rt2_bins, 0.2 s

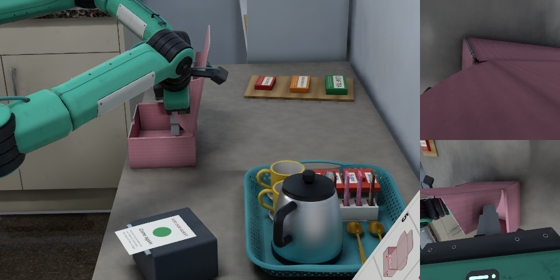R 689 -81 946, 5 64 -76, 4 -77 -64, 0. L 658 104 815, 1 -34 -94, 1 -94 34, 0. Base. Camera 772 -1410 1460, -2 91 -41, 100 1 -3

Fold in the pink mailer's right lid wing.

0 125 143 129 117 103 127 255 128 128 128 128 128 128 255 128 128 128
